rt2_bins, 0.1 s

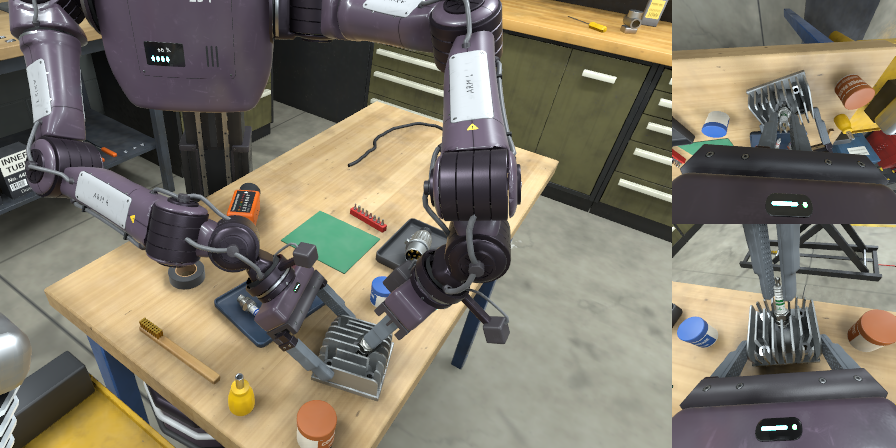R 524 248 33, 28 69 -67, 93 -38 0, 99. L 547 304 79, -16 -39 -91, 71 -68 17, 17. Base. Camera 968 176 588, -79 10 -60, 8 99 7

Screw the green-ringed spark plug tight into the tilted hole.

0 128 128 128 128 128 128 49 128 128 128 136 143 166 216 128 128 128
